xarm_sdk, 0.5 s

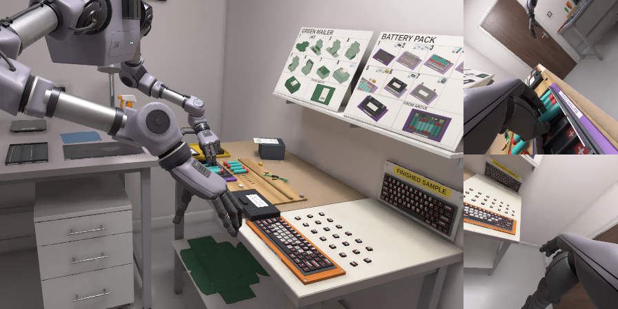R 419 -479 215, 0 0 -100, 100 0 0, 96, tips 15 -12 123, 26 105 124, 5 106 125, -16 106 122, -40 102 103. L 313 328 46, 31 -18 -93, -39 87 -30, 13, tips 15 -32 125, 22 -61 125, 5 -60 125, -12 -42 56, -28 -39 51. Base. Camera 517 -1169 593, -7 95 -32, 99 10 6
right.set_servo_cartesian([419.3, -478.8, 215.4, 180.0, 0.0, 90.0])
right.set_gripper_position(850)
right.move_thumb(15.0, -12.1, 123.1)
right.move_index(25.9, 105.4, 124.4)
right.move_middle(5.0, 106.3, 125.3)
right.move_ring(-16.1, 106.2, 121.7)
right.move_little(-39.7, 102.0, 103.2)
left.set_servo_cartesian([312.6, 328.4, 45.9, -162.4, 11.4, -152.3])
left.set_gripper_position(117)
left.move_thumb(15.2, -32.3, 124.7)
left.move_index(21.7, -60.8, 125.0)
left.move_middle(5.0, -60.2, 125.3)
left.move_ring(-11.7, -42.3, 56.4)
left.move_little(-27.6, -39.3, 51.1)
base.move(0.0, 0.0, 0.0)

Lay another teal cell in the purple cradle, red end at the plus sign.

right.set_servo_cartesian([419.0, -479.3, 215.6, 180.0, 0.0, 90.0])
right.move_thumb(15.0, -12.0, 123.1)
left.set_servo_cartesian([311.7, 327.8, 45.6, -162.4, 11.4, -152.3])
left.set_gripper_position(166)
left.move_thumb(15.2, -29.3, 124.8)
left.move_index(21.7, -64.6, 125.0)
left.move_middle(5.0, -63.5, 125.3)
left.move_ring(-11.6, -42.4, 56.3)
left.move_little(-27.3, -39.4, 51.0)
base.move(-0.2, 0.0, 0.0)
